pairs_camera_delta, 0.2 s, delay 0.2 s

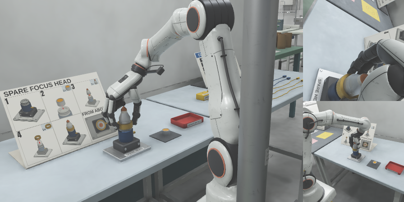R -103 81 1186, 5 95 32, -92 17 -36, 50, tips 23 29 177, 33 101 178, 9 100 178, -15 61 80, -31 59 73. Base. Camera 543, -5 -95 -30

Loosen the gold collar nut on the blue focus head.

position x=+0 y=+2 z=-3 rotation rx=-2.9 ry=-27.3 rz=-9.2 grip=-15 thumb thumb_x=+4 thumb_y=+29 thumb_z=-7 index index_x=-1 index_y=-16 index_z=-4 middle middle_x=+0 middle_y=-12 middle_z=-4 ring ring_x=+0 ring_y=+0 ring_z=+0 little little_x=+1 little_y=+0 little_z=+1 | base forward=+0 left=+0 turn_left=+0.0
